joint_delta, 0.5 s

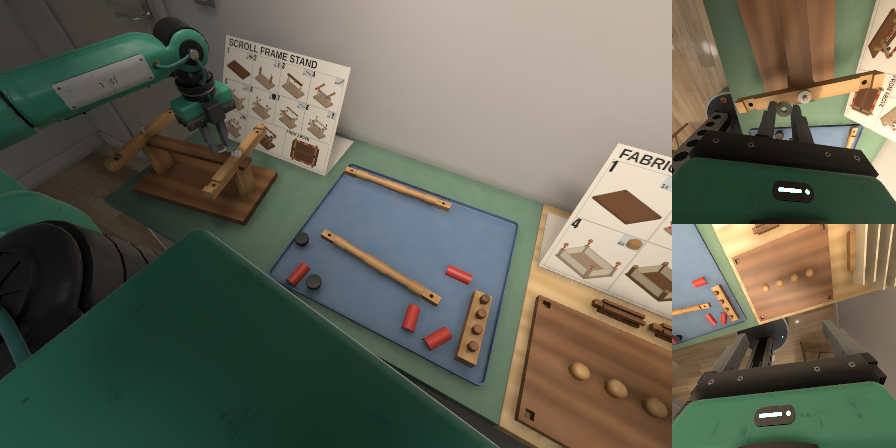R joints 116 65 -93 118 -70 103 -125, 462 -319 388, 0 0 -100, 0 -100 0, 110. L joints 111 98 -110 110 -92 92 -83, 404 590 211, 0 -1 -100, 100 -9 0, 22. Torso joints 668. Base. Head 37 53. Camera 113 45 651, 48 36 -80, 60 -80 0

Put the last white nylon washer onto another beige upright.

R499500499501499499500500 L514522511327480518212478 T501 B500500500 E499500
